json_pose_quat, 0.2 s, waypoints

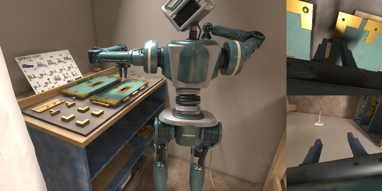R 359 -139 228, 0 0 -100, 0 100 0, 60. L 350 452 86, 0 0 -100, -34 -94 0, 32. Base. Camera -906 136 461, 91 12 -39, 12 -99 -1
{"right": {"position": [0.359, -0.139, 0.228], "rotation": [0.001, 0.001, -1.000, 0.002], "gripper": 0.060}, "left": {"position": [0.350, 0.452, 0.086], "rotation": [0.002, -0.985, 0.174, -0.001], "gripper": 0.032}, "base": [0.000, 0.000, 0.000]}

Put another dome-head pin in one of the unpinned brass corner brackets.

{"left": {"position": [0.231, 0.548, 0.090], "rotation": [0.001, -0.984, 0.178, 0.003], "gripper": 0.024}}
